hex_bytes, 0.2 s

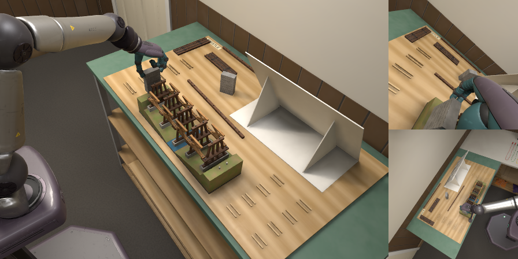R -149 677 884, 1 100 -2, 81 0 59, 52, tips 16 11 124, 20 78 125, 4 78 126, -10 40 66, -21 39 59. Base. Camera 861, 0 74 67, 100 0 0

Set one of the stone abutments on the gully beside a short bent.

7F980E8378157E27DA9D9800800800800800800800800800800800800800800800800800800
